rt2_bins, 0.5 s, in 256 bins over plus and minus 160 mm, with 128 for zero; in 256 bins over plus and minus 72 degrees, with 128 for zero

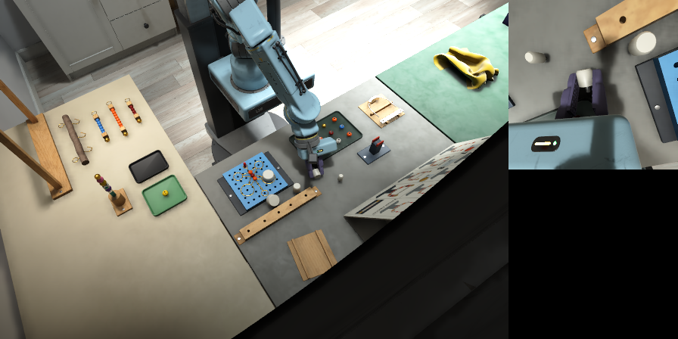R 568 -97 21, 54 -15 -82, -25 -97 1, 20. Camera 955 -460 900, -48 22 -85, 52 85 -7

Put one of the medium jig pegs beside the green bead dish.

0 127 128 123 128 128 128 255
